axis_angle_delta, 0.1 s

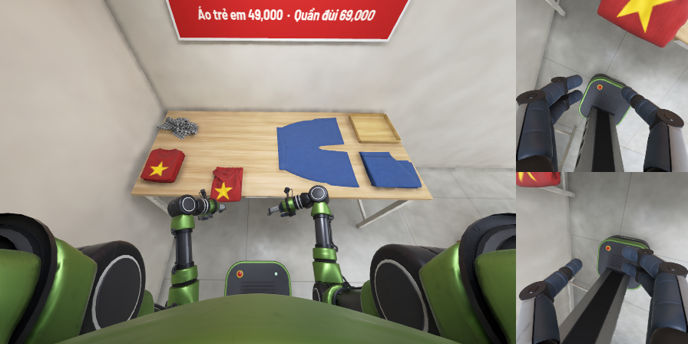R 383 -89 927, 2 42 -91, 18 -89 -41, 54, tips 0 -36 145, 12 35 147, -12 35 146. L 378 214 940, 13 7 -99, 34 -94 -2, 51, tips 0 34 145, 12 -34 146, -12 -34 146. Base. Head 0 57. Camera 101 0 1738, 54 0 -84, 0 -100 0

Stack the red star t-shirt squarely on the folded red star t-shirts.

right position: 1.1 1.3 -3.7; rotation: -0.75 -0.62 0.25 12.1; gripper: 5.5; thumb: 0.0 -0.1 0.0; index: 0.0 0.1 0.0; middle: 0.0 0.1 0.0
left position: 1.8 1.3 -1.8; rotation: 0.55 -0.63 -0.55 11.0; gripper: 5.5; thumb: 0.0 0.2 0.0; index: 0.0 -0.2 0.0; middle: 0.0 -0.2 0.0
base: 0.0 0.0 0.0
